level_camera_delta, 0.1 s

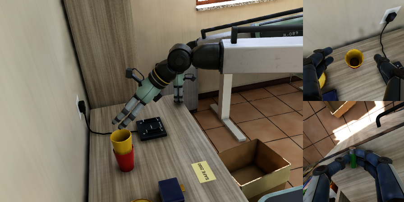R 81 604 1041, 0 100 0, -18 0 -98, 10, tips 0 -15 145, 12 12 146, -12 12 146. L -121 393 620, -71 69 8, 16 6 98, 89, tips 0 54 146, 12 -52 147, -12 -53 147. Camera 621, -5 50 87, 100 9 0

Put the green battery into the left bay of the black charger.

R500498499499500500490t500509497i500494498m500495498 L500500500500500500501t500500500i500500500m500500500
